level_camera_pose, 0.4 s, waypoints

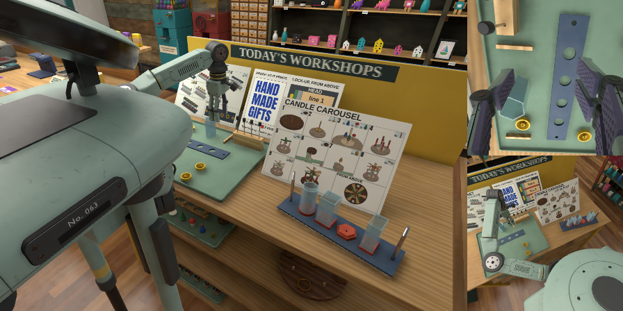R -64 486 1023, 0 100 -1, -49 -1 -87, 68. Base. Camera 652, -1 56 83, 100 2 0
R484621506500600499451499413068 B500500500

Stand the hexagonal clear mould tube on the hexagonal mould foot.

R471628530500600500455500410068
